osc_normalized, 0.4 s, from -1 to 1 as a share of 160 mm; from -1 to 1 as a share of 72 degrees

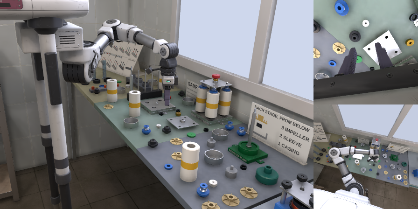R 602 -98 142, 1 -1 -100, 47 88 0, 41. Base. Camera -38 -1109 588, 47 80 -36, 87 -49 4

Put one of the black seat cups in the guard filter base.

[-0.029, -0.110, -0.169, 0.003, 0.005, 0.223, 0.25, 0.000, 0.000, 0.000]
